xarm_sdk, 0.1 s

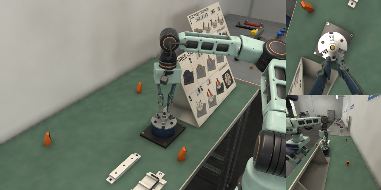R 465 -137 951, 0 1 -100, 76 65 0, 16. Base. Camera -5 614 1573, 51 -67 -54, -79 -61 0
arm.set_servo_cartesian([465.1, -137.4, 951.2, 179.8, -0.3, 130.7])
arm.set_gripper_position(97)
base.move(0.0, 0.0, 0.0)

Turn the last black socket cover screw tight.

arm.set_servo_cartesian([465.1, -137.4, 949.0, 179.8, -0.3, 153.7])
base.move(0.1, -0.1, 0.0)
